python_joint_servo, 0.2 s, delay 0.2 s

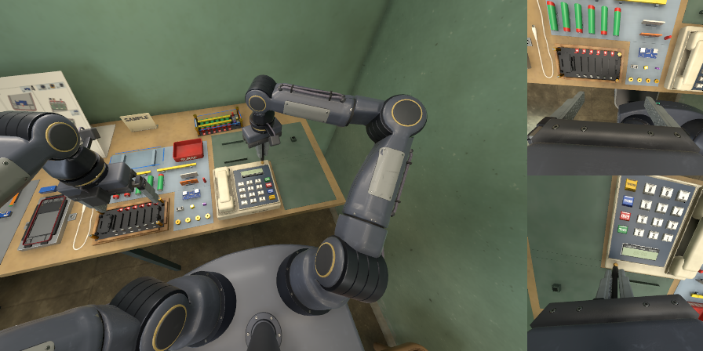R joints 24 55 75 95 -64 92 -133, 456 -95 90, -1 0 -100, -27 96 0, 12. L joints -28 -11 -19 115 -24 79 15, 301 265 178, 0 0 -100, 0 -100 0, 110. Torso joints 409. Base. Head -12 57. Camera 40 -14 607, 53 -11 -84, -20 -98 0
right.servo_j([0.413, 0.960, 1.302, 1.662, -1.122, 1.614, -2.319])
right.gripper.move(0.012)
left.servo_j([-0.482, -0.192, -0.323, 2.016, -0.414, 1.386, 0.259])
left.gripper.move(0.110)
torso.move(0.409)
base.move(0.000, 0.000, 0.000)
head.move(-0.203, 0.999)

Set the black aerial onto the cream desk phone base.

right.servo_j([0.417, 0.970, 1.290, 1.674, -1.133, 1.597, -2.314])
right.gripper.move(0.008)
